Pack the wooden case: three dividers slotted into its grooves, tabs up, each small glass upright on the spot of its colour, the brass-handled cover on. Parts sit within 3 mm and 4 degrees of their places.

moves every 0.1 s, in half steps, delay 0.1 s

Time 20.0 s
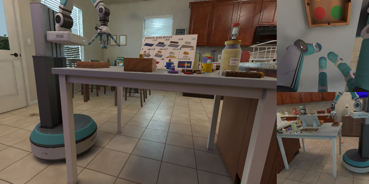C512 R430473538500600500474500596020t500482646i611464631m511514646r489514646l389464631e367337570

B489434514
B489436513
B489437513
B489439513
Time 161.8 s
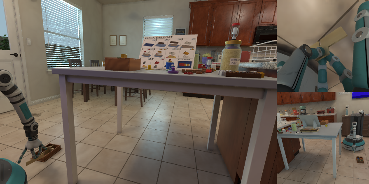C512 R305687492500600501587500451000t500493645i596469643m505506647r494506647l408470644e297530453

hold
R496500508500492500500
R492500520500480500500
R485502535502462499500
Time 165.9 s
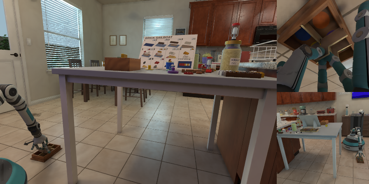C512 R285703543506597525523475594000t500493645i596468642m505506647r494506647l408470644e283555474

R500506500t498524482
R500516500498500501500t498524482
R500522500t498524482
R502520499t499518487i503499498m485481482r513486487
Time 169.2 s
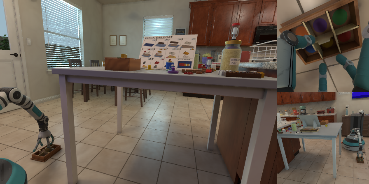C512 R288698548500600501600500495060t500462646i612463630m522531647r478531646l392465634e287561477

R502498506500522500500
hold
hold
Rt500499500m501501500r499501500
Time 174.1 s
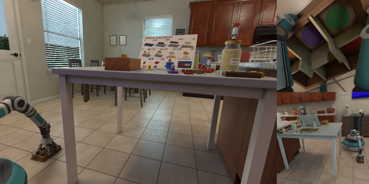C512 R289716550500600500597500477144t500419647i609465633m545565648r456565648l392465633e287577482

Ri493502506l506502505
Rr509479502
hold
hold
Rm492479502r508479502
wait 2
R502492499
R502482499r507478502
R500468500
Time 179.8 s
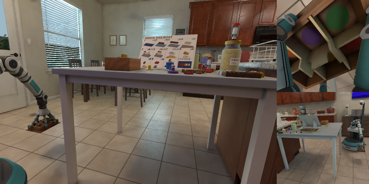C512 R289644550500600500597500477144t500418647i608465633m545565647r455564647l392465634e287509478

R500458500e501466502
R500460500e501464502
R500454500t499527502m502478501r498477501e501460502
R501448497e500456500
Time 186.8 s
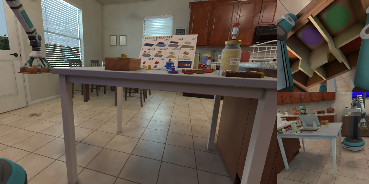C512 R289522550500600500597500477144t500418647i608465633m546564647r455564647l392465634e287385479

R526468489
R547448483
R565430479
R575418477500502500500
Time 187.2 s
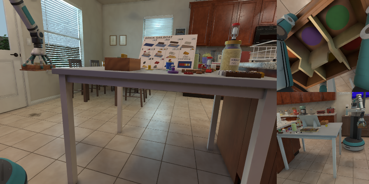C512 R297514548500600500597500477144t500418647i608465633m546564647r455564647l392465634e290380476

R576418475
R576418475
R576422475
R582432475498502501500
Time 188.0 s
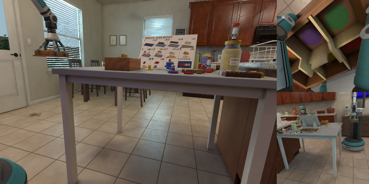C512 R334489537499600500597501475144t500418647i608465633m546564647r455564647l392465634e307362462

R605494466500502500500
R603496467
R603496467
R605496466499502498500
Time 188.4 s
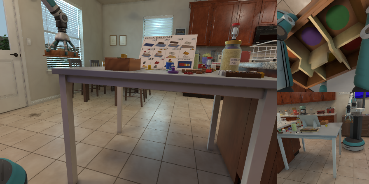C512 R357489530499600500597501474144t500418647i608465633m546564647r455564647l392465634e318364459

R605494466
R605494466
R606496468502502499500
R605500466
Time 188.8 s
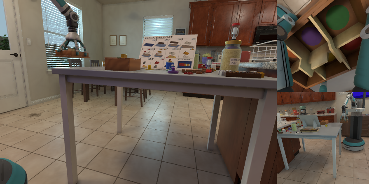C512 R380489524499600499596500473144t500418647i608465633m546564647r455564647l392465634e328368456

R603502467
R603508467t499528503m505477501r496479501
R601514468499502498500t499528503
R597516469t499528503
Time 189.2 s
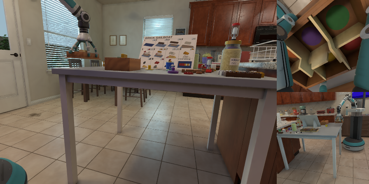C512 R403491517499600500596501472144t500418647i608465633m546564647r455564647l392465634e340377453

R586514473t499528503
R563510479t499528503
R538504486502502499500t499528503
R516498492t499528503
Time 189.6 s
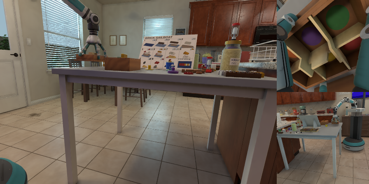C512 R420495512500600499596500471144t500418647i608465633m547564647r455564647l393465634e349389451

Rt499528503
Rt499528503
Rt499528503
Rt499528502
hold
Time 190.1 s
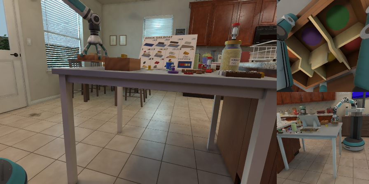C512 R421495512500600500596500471144t500418647i608465633m547564647r455564647l393465634e350391451

hold
R499494496
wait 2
R499496496
hold
R499504496
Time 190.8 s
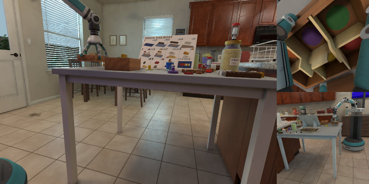C512 R421495512500600500596500471144t500418647i608465633m547564647r455564647l393465634e350390451

R499522498
R499536498
R499540498
R499532496
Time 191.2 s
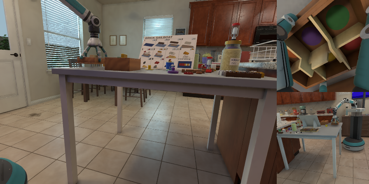C512 R421501512500600500596500471144t500418647i608465633m547564647r455564647l393465634e351395452

R499522496
R499508498
R499500498
R499498496500500500500
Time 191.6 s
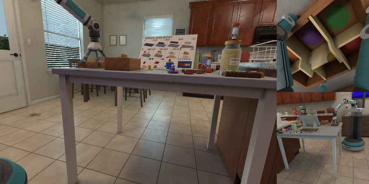C512 R421506512500600500596500471144t500418647i608465633m547564647r455564647l393465634e351397452

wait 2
R499500496t499514502i497501503m500490501r501491501l503501502
Rt500499500i500500501m500500501r500500501l500500501
Rm501500500r499500500
Ri499500501m501500500r499500500
Rt500500501m501500500r499500500
Rt500499500m501500500r498500500
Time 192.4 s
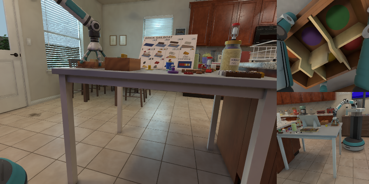C512 R421506512500600500596500471148t500416647i609464632m547566647r454566647l392465633e351398452

Rt500496500m504503500r496503500
Rt500493500i501500499m506506500r493506500l499499499
Rt500495500l497499497
Rt500498500i502499498l496499496
Rt500501500l496499496
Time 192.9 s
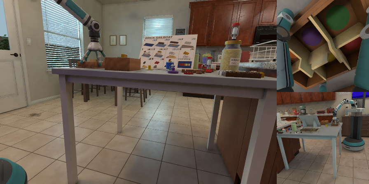C512 R421506512500600500596500471158t500409647i610464632m553572647r448573647l391464632e351398452

Ri502499498l497499498
R499498498i503499497
hold
hold
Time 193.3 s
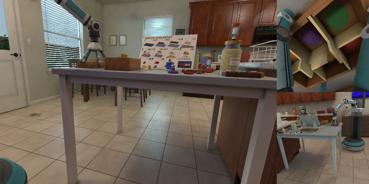C512 R421506512500600500596500471158t500410647i611464631m553573647r447573647l387463629e351398452

R499486498
R499474498
R499464498
R499458498
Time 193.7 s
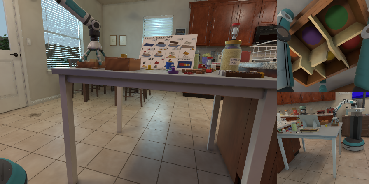C512 R421504512500600500596500471158t500410647i611464630m553573647r447573647l387463629e351396452

R499442498
R499434496
R499442496
R499460498
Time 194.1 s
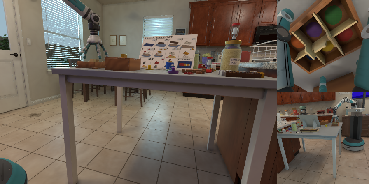C512 R421491512500600500596500471158t500410647i611464630m553573647r447573647l387463629e349387450

R499480498
hold
hold
hold
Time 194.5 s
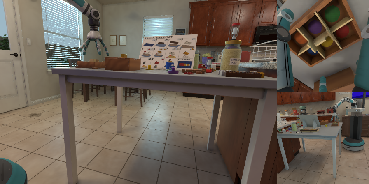C512 R421488512500600500596500471158t500410647i611464630m553573647r447573647l387463629e349386450

R496486489t500503500i501500499m497497500r502497500
R490470478500498500500t500507500m495494500r504494500
R479444461498498501500t500510500m494492499r506492499
R472424446496498501500t500511500i502499498m494492499r506492499
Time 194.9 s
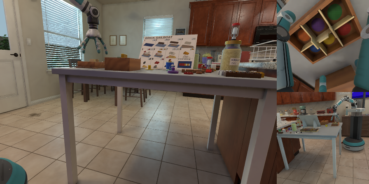C512 R419484509500600500596500472153t500415647i611464631m549568648r450568648l387463629e348382449

R467410438495496504500t500509500m495492499r506493499
R465406432491496505500t500507500m494492500r506492500
R465406432491496505500t500505500m494492500r506492500
R465404432490496508500t500505500m493491500r506491500
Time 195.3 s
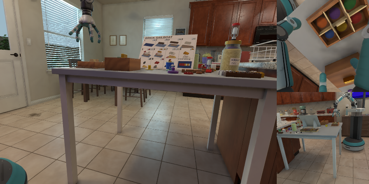C512 R412465495498600495597501474129t500427647i612464630m543558647r458559647l387463629e341364440

R464404430490496508500t500506500m493491500r506491500
R465406432491496505500t500507500m493491500r507491500
R468416439493496505500t500508500m493491500r507491500
R473428448t500508500m493490500r507491500
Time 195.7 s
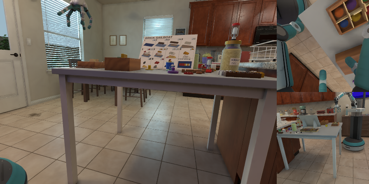C512 R404445481495599490597503477107t500434647i612463630m535548647r465548647l387463629e332350431

R482448462497498503500t500508500m493490500r507490500
R489468476t500508500m493490500r507490500
R494486489t500508500m493490500r507490500
Rt500509500m497495500r503495500
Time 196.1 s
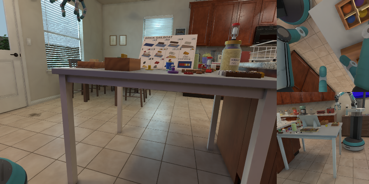C512 R401435474493599488597504478083t500444647i612463630m527537647r473538647l387463629e326343425

Rt500510500m497495500r503495500
R499498498t500511500r502497500
Rt500511500
Rt500505499m497496499r503496499l501500501
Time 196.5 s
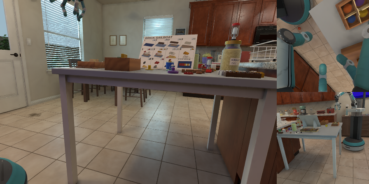C512 R401435474493599488597504478065t500456647i612463630m523531647r477532647l387463629e326343425

Rm499500500r501499500l501500500 B501501500
Rt500503499m499499499 B502502500
Rt500502500m501501500l500500499 B504503499
Rm501501500l496499496 B507505499
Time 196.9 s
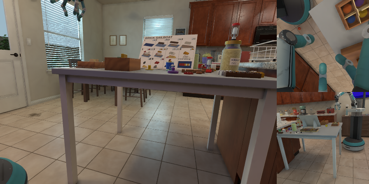C512 R401435475493599488597504478059t500461646i612463630m521530646r478530647l390464632e326343425

Rl496499496 B510508499
B512511499
Rl496499496 B515513498
Rl496499496 B518515497
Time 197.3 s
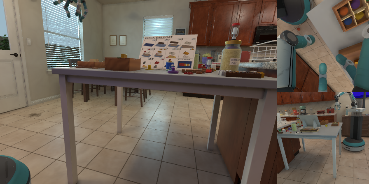C512 R402435481493599488597504477060t500462646i612463630m522530646r478530647l390464632e327343432

B521517497
B523520497
B526522497
B528524496
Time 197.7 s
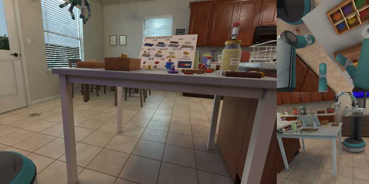C512 R404435491493599488597504477060t500462646i612463630m522530646r478530647l390464632e328343441

B531526496
B533527495
B536529495
B538531495
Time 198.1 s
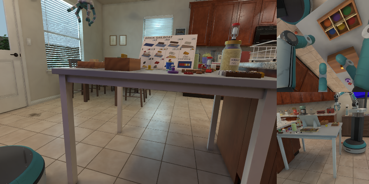C512 R408435507493599488597504475060t500462646i612463630m522530646r478530647l390464632e331343458

B540533495
B541535494
B543537494
B545538494
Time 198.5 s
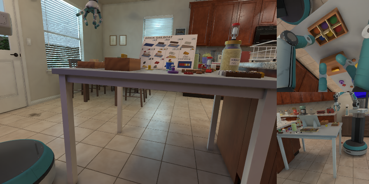C512 R414435531492599488596504473060t500462646i612463630m522530646r478530647l390464632e336343485

B547539494
B549540493
B550542493
B551543493
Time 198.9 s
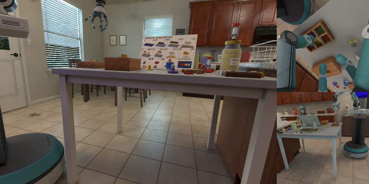C512 R419435552492599488596504472060t500462646i612463630m522530646r478530647l390464632e340343504

B552543493
B553544493
B554545493
B555546492
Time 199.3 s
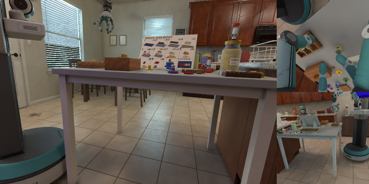C512 R427435579492599488595504470060t500462646i612463630m522530646r478530647l390464632e347343532

B556546492
B556547493
B556547493
B557547492
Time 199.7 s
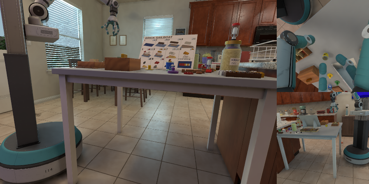C512 R435435607492599489595504468060t500462646i612463630m522530646r478530647l390464632e354343562

B557547492
B556547492
B556547493
B556546493
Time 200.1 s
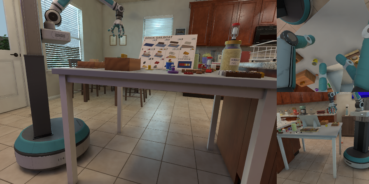C512 R444435635491599489594504465060t500462646i612463630m522530646r478530647l390464632e362343592

B555546492
B554545492
B554544493
B553544493
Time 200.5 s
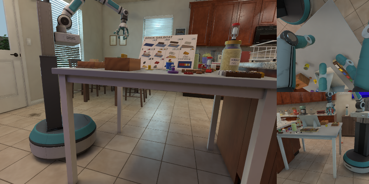C512 R454435662491599489593504463060t500462646i612463630m522530646r478530647l390464632e371343621

B551543493
B550542493
B549541494
B548540494
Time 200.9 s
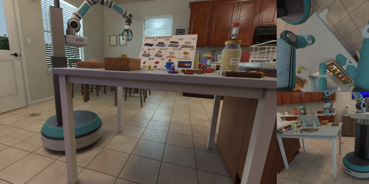C512 R465435690491599489592504461060t500462646i612463630m522530646r478530647l390464632e382343655

B546538494
B544536494
B542535494
B540534494
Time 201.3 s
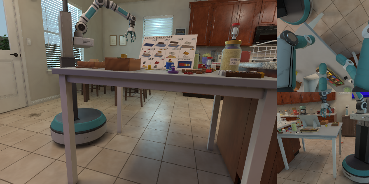C512 R473435709491599489591504460060t500462646i612463630m522530646r478530647l390464632e388343672

B538532495
B536530495
B534528495
B531526496
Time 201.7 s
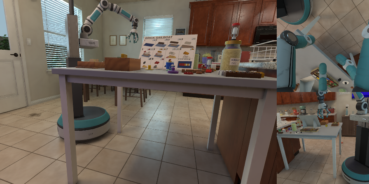C512 R480435727491599489591504458060t500462646i612463630m522530646r478530647l390464632e396343692

B529524496
B527522496
B524520497
B521518497
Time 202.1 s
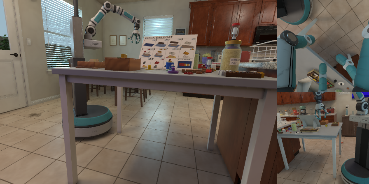C512 R486435741491599490590504457060t500462646i612463630m522530646r478530647l390464632e402343707

B518516497
B516514498
B513511499
B511509499
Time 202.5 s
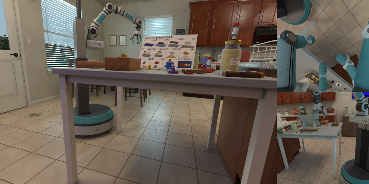C512 R490435749490599490590504456060t500462646i612463630m522530646r478530647l390464632e405343717

B508506499
B505504499
hold
B501502498
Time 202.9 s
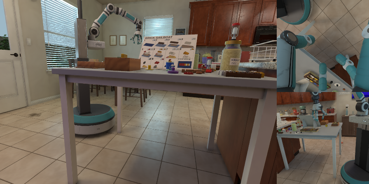C512 R492435753490599490590504456060t500462646i612463630m522530646r478530647l390464632e407343721

B503503494
B506506489
B509508484
B512511479
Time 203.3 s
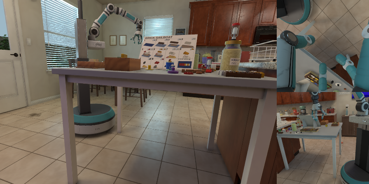C512 R494435751490599490589504454060t500462646i612463630m522530646r478530647l390464632e408343722

B514513475
B517515471
B519517466
B522519461
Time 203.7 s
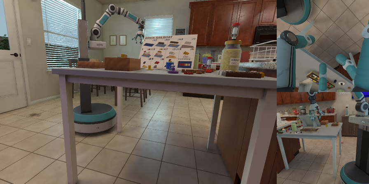C512 R502435747489599491584504446060t500462646i612463630m522530646r478530647l390464632e414343727

B524522457
B526524453
B529525449
B531527446
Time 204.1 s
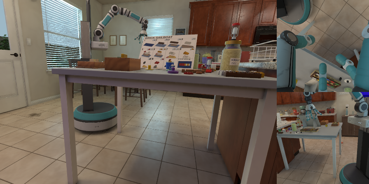C512 R511435741488599492577504436060t500462646i612463630m522530646r478530647l390464632e421343730

B533529442
B535530438
B538531435
B539533432
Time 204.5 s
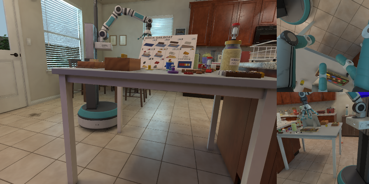C512 R524435729487599495564504423060t500462646i612463630m522530646r478530647l390464632e433343734

B541535429
B542536427
B544537424
B545537422
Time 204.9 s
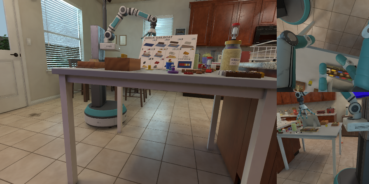C512 R536435712486599498546504411060t500462646i612463630m522530646r478530647l390464632e448343737

B547538420
B548539418
B548540417
B549541416
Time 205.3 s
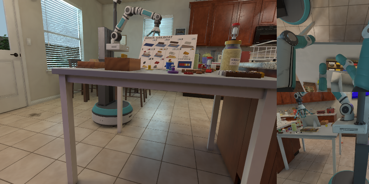C512 R545435689486599501523504403060t500462646i612463630m522530646r478530647l390464632e466343736

B550541415
B550541414
B550541413
B550541413
